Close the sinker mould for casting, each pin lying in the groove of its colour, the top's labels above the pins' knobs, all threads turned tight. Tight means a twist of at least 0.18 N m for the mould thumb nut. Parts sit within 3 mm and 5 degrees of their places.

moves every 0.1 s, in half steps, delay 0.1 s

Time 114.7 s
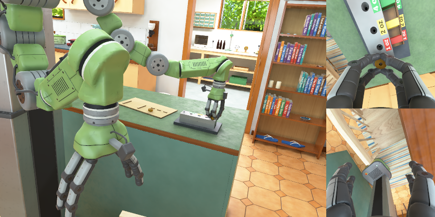C519 R477580338502600499428501431126t518426647i518574647m482574647r482426647e424546388 L570601512499600500577500564000t519505645i518492646m482497645r482504645e494539498

L498494501500620497500
L498494501502620499500
L498494501502620499500
L498494501500620500500
L498494501500620500500
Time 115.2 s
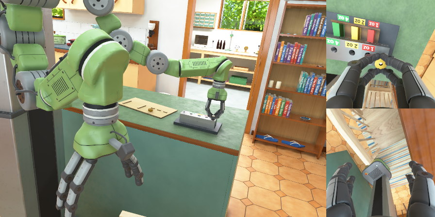C519 R477580338502600499428501431126t518426647i518574647m482574647r482426647e424546388 L570601512500600500593500464000t519505645i518492646m482497645r482503645e494538498

L498494501499620498500
L498494501499620498500
L500494500500620500500
L500494500500620500500
L500494500500620500500
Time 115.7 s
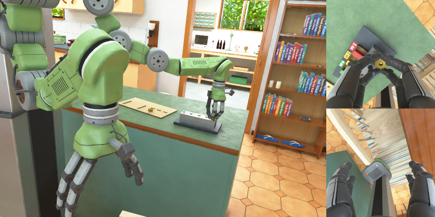C519 R477580338502600499428501431126t518426647i518574647m482574647r482426647e424546388 L570601512499600500515500401000t519505645i518493646m482497645r482504645e494535499

L500494500499612498500
L499494498499572498500
L499494498500530500500
hold
hold
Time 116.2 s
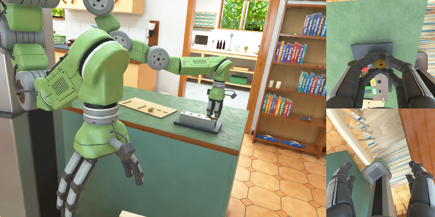C519 R477580338502600499428501431126t518426647i518574647m482574647r482426647e424546388 L570601513499600500453500412000t519505645i518493646m482497645r482504645e494533499

hold
Lt499496498i500509496m500506497r500493496
L499492498500498500500t499505500i500498499m500494500r500505499
L499490498500490500500t499512501i500491501m500486502r500513501
L499492498500450500500t499512501i500490501m500485501r500514501
L497494497500408500500t499511501i500490501m500485502r500513502
L496498498500382500500t499504501i500495501m500493501r500509501
L496500498500376500500t499500500i500499500m500499500r500502500
